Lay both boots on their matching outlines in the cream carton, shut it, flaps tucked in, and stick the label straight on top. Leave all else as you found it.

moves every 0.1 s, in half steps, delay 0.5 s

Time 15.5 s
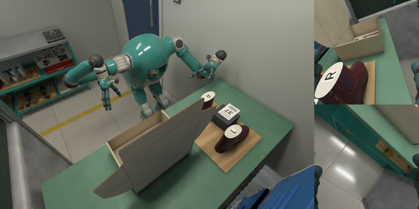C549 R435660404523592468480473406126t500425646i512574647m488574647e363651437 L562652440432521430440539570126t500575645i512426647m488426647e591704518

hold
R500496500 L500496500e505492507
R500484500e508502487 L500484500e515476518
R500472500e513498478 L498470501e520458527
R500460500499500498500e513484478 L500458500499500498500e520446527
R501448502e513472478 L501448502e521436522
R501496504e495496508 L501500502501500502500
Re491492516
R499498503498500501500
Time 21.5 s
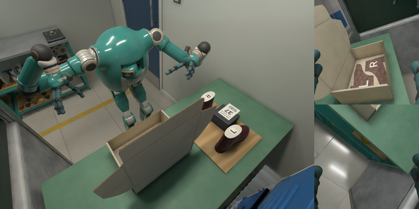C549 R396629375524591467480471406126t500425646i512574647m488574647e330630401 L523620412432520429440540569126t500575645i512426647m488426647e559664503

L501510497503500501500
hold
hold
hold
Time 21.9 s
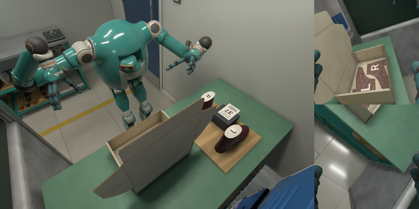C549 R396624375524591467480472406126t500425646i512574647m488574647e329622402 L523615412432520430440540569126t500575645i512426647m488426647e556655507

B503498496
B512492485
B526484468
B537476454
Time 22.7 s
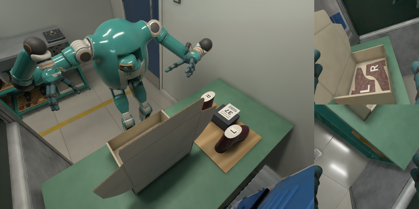C549 R391624372522591466476472407126t500425646i512574647m488574647e326623401 L520616403429520433443539572126t500575645i512426647m488426647e557655496

B509495488
hold
hold
hold
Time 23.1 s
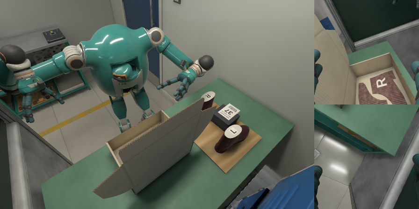C549 R373625357517592464462473412126t500425646i512574647m488574647e313623398 L505616368419521445455538580126t500575645i512426647m488426647e556655457

hold
hold
hold
hold
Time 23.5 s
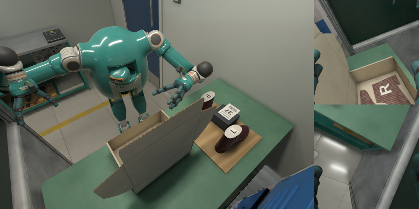C549 R371624357516592463460472413126t500425646i512574647m488574647e312623398 L503616366418520446456539581126t500575645i512426647m488426647e556655452

hold
hold
R508500499t500505500i500495500m500495500 L508500497501498491500t500495500i500505500m500505500
R520498501t500506503i500495502m500495502e494476502 L519498495505494479500t500488500i500512500m500512500
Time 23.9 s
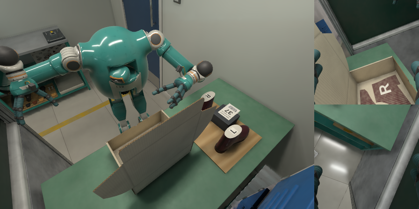C549 R371625357516592464460472413126t500425646i512574647m488574647e312623398 L503616365418520446456539581126t500575645i512426647m488426647e556655452

R537496503500498500500t500502500i500498500m500498500 L538492493508486463500t500488500i500512500m500512500
R549496506502496499500t500506501i500496501m500496501 L554488491510480452500t500490500i500511500m500511500
R553498506503498497500t500515503i500489503m500489503 L571484491512474445500t500493500i500511500m500511500
R554502508506500494500t500499500i500500499m500500499 L582482492514468444500t500494500i500511500m500511500
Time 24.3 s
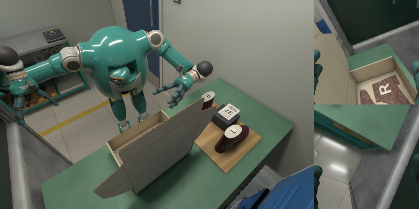C549 R372625357516592464460472413126t500426646i512573647m488573647e312622398 L504616365419522446457539581126t500574646i512427647m488427647e556654451

R556504507509500490500t500506501i500494501m500494501 L590480491514466446500t500494500i500504500m500504500
R559508504515502484500t500492497i500505498m500505498 L598484488514466450500t500494500i500504500m500504500
R564516500523508475500t500501499i500501500m500501500 L605494485519468457500t500499500i500501500m500501500
R570520498531514468500t500494497i500505498m500505498 L606508483524470466500t500498501i500507500m500507500
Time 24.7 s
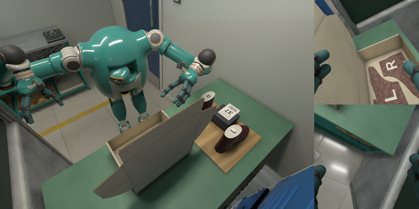C549 R381624358517592465461474412115t500434648i512567648m488567648e312613395 L515615363440551439460548578102t500561646i512442647m488442647e565637451

R573526495541522462500e509472495 L604526482527474475500t500500499i500502500m500502500
R573532491550530456500e506476498 L598544484530478483500t500497500i500500499m500500499
R569536486559542451500 L591552486530480489500t500489500i500507500m500507500
R563536481565554451500t500499500 L582556485528482496500t500497500i500499500m500499500
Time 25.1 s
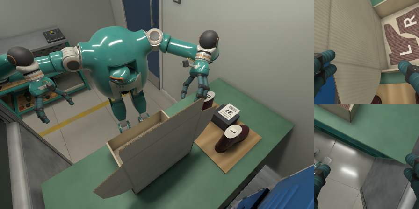C549 R395626359527593476456489411115t500434647i512566648m488566648e314604393 L538613360479574436461554575090t500554646i512448647m488448647e570618451

R554536478568560454500 L574556486526482501500i500499500m500499500
R546536479570564458500 L566550489523480504500
R539536479571566461500 L561550491518482504500
R535536479572566463500e491536505 L555552493518486502500
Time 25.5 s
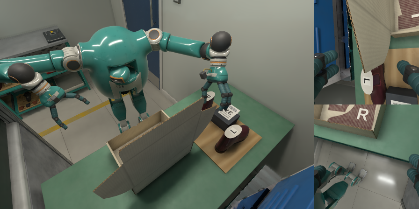C549 R409631358549587497444529423121t500431645i512569647m488569647e315599392 L558620357499586449456545578086t500553646i512450647m488450647e569612448

R530534478572566465500e491534512 L549558495520490497500
R525532480571566466500 L544562497521494493500
R518530481567564467500 L540560500523502487500
R514530484563558469500 L534560505525506487500
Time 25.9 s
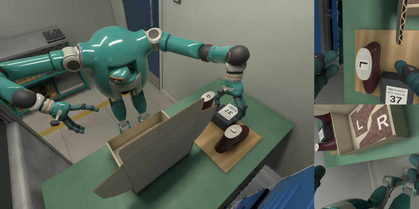C549 R422639353579561508440579489122t500430645i512569647m488569647e315605392 L575633354503595468443528577083t500551646i512450647m488450647e565611440

R508522487548544474500 L524546506519508487500
R503514490531528485500 L517530505512506491500
R501506496514514493500 L508514504507502495500
hold
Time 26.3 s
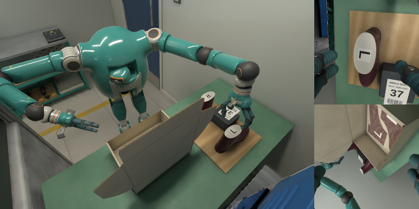C549 R428645348592538492473578556122t500430645i512569647m488569647e313612394 L585646354508598484441518579083t500551646i512450647m488450647e560611432

L499500498
hold
hold
L502506499
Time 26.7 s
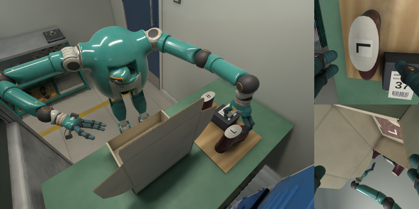C549 R430649346593529479498562579122t500430645i512569647m488569647e312615395 L589653355514599494445513583083t500551646i512450647m488450647e557611428

L506516500
L510532498500498500500
L510544498500496500500t500496500i500504500m500504500
L509550497t500488500i500512500m500512500
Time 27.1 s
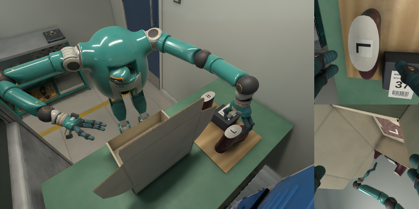C549 R430649346593529479498562579122t500430645i512569647m488569647e312615396 L589654355515599495445513583083t500551646i512450647m488450647e557611428

L507548495i500512500m500512500
L508546497i500512500m500512500
L506542498t500496499i500512500m500512500
L504534499t500491500i500512500m500512500
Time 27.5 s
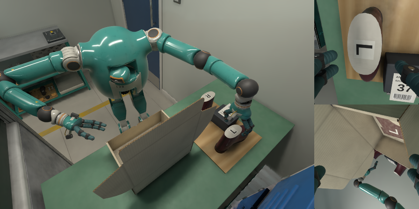C549 R430649346593529479498562579122t500430645i512569647m488569647e312615395 L591660355515599495444513582083t500550646i512451646m488451646e557614427

L504524499t500489500i500507500m500511500
L503514501t500499500i500498500m500501500
L502510499t500491498i500508498m500506498
Lt500482495i500517496m500515496
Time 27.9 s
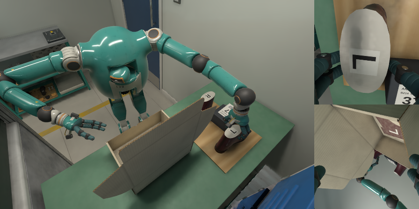C549 R430648346593529479498562579122t500430645i512569647m488569647e312615395 L592670354515599495444513582058t500539646i512464647m488464647e555618426

Lt500474492i500524494m500522494
hold
Lt500474492i500523494m500521494
hold
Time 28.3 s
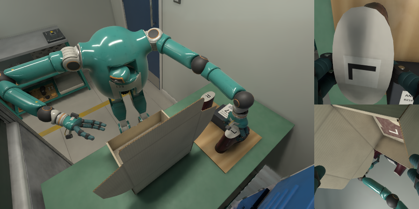C549 R429648346593529479498562579122t500430645i512569647m488569647e312615395 L593672354515599494444513582053t500536646i512465647m488468647e554619426

hold
R506496498512508493500 L500498500
R511494494526516484500 L500494500
R517492488545526473500 L500486500
R520492484562536465500 L500476500
R521498486575542460500 L499470498
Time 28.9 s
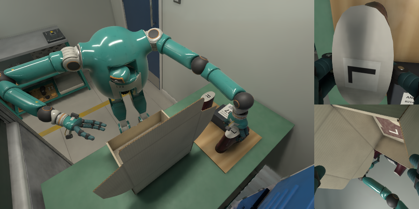C549 R430648346593529479498562579122t500430645i512569647m488569647e312615395 L593673354515599495444513582046t500534645i512469646m488472646e554620426

R519508487582544462500 L500472500
R517518489583542464500 L499468503
R518526491583540466500 L498462501
R521526493583538466500 L497448503
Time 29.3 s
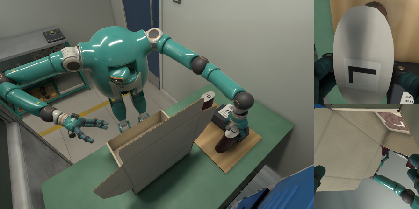C549 R432647343594521472518538590122t500430645i512569647m488569647e313619394 L593672354515599495444513582046t500534645i512470646m488472646e555619426

R526518490583536466500 L495432508
R530508489579532467500 L492418513499504498500
R535500492575530466500 L490416520499512498500e523466528
R537496495570528470500 L486430533501526496500e534478547
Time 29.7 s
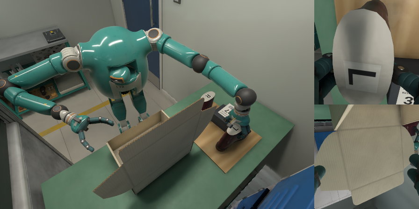C549 R437649340587518455548472583122t500430645i512569647m488569647e316627391 L593666354515599494444513582046t500534645i512470646m488472646e555616426

R538494499568526475500 L480448544499538492500e543496565
R538492505564526483500 L468466554499544492500e545508577
R536492510562526488500 L453474559500544494500e539508579
R533496516557524492500 L437478561500538500500e533496579
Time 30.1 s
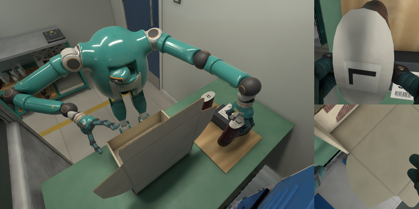C549 R442652338581527448550421536122t500430645i512569647m488569647e323636385 L592651356515599493446514583046t500534645i512470646m488472646e559609429

R534494517554524495500 L426476559498528507500e527484573
R537494521552524496500 L417478553494512513500e521490563
R539490520550522497500 L414476544490496519500e514498550
R539488520546520498500 L417470530485480524500e509500537
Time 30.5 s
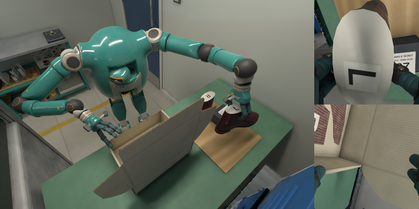C549 R451651338576541449537409482122t500430645i512569647m488569647e335643377 L586641366518598488472517594046t500534645i512470646m488472646e568610445

R537486519540520500500 L423464515482468528500e506500528
R537488519538518499500 L426468501479462531500e504504518
R538482516535518498500 L428466490477460532500e503506514
R536482517535518496500 L432468482478462533500e502508506
